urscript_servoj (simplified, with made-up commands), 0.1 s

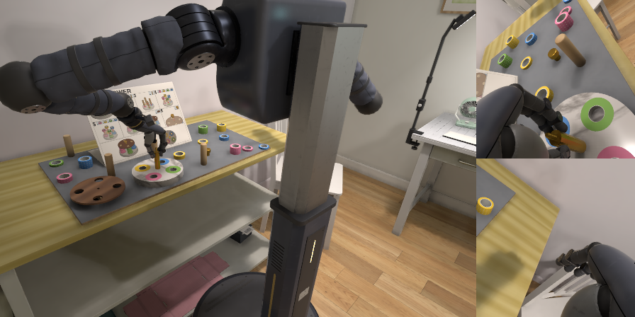R joints -22 44 50 126 62 -90 -3, 355 -480 260, 0 0 -100, 100 0 0, 96, tips 15 -12 123, 21 106 124, 4 106 125, -13 107 122, -28 104 102. L joints 51 67 -85 118 78 -36 -31, 382 191 96, 4 1 -100, -26 96 0, 12, tips 15 -34 124, 24 -61 125, 6 -60 125, -10 -40 57, -22 -41 52. Torso joints 815. Base. Camera -491 569 550, 67 -59 -45, -64 -77 4
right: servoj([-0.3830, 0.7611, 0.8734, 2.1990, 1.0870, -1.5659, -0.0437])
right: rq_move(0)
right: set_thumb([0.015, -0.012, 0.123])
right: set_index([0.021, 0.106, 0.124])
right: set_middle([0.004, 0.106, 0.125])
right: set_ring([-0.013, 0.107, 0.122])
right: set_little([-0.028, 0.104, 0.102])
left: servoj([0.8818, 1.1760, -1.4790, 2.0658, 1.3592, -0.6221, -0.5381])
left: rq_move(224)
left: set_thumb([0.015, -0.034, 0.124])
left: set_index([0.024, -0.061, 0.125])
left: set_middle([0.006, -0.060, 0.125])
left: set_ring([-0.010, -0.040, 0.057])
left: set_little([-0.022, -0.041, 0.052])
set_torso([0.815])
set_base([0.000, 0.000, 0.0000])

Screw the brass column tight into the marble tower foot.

right: servoj([-0.3831, 0.7612, 0.8738, 2.2001, 1.0873, -1.5666, -0.0428])
left: servoj([0.9412, 1.1038, -1.4782, 1.9525, 1.6777, -0.8175, -1.0547])
left: rq_move(255)
left: set_thumb([0.016, -0.040, 0.123])
left: set_index([0.023, -0.056, 0.124])
left: set_middle([0.006, -0.058, 0.124])
left: set_ring([-0.010, -0.042, 0.056])
left: set_little([-0.021, -0.041, 0.052])
set_base([0.000, 0.000, 0.0001])
